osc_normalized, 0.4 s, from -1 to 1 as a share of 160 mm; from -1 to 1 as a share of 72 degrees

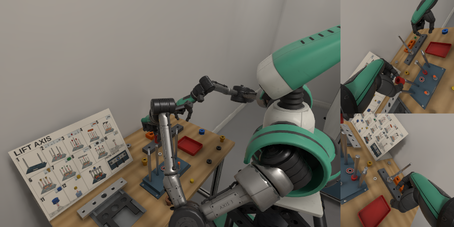R 481 -101 965, 0 -2 -100, 97 25 0, 19, tips 15 23 124, 15 71 125, 7 43 74, -10 40 66, -21 39 60. L 482 154 1020, -1 1 -100, -77 63 1, 9, tips 15 -30 124, 15 -64 125, 7 -45 63, -10 -43 56, -22 -41 51. Base. Camera 160 678 1498, 39 -77 -51, -89 -46 1

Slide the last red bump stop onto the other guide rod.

[0.000, 0.000, 0.000, 0.000, 0.000, 0.000, 0.61, 0.000, 0.000, 0.000, 0.000, 0.000, 0.000, 0.000, 0.000, 0.000, 0.000, 0.000, 0.000, 0.000, 0.000, 0.000, 0.036, -0.048, -0.044, 0.000, 0.000, 0.000, 1.00, 0.000, 0.000, 0.000, 0.000, 0.000, 0.000, 0.000, 0.000, 0.000, 0.000, 0.000, 0.000, 0.000, 0.000, 0.000, 0.000, 0.000, 0.000]
